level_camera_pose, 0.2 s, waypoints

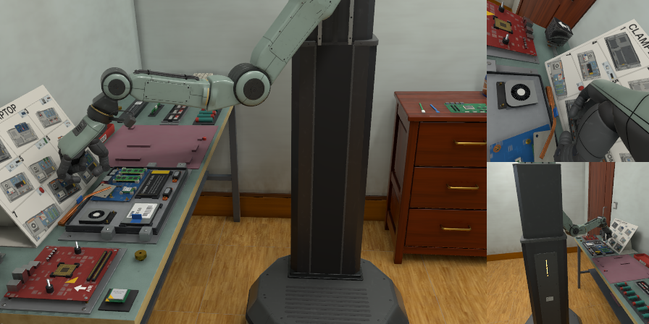R -423 549 1130, -3 98 18, -84 8 -54, 17, tips 22 31 129, 23 82 131, 8 52 90, -14 48 79. Base. Camera 618, -1 41 91, 100 4 0
R394637532497598518416508446017t500500500i500500500m500500500r500500500 B500500500

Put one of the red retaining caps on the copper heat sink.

R392637529490597523433510427017i500500501m499500500
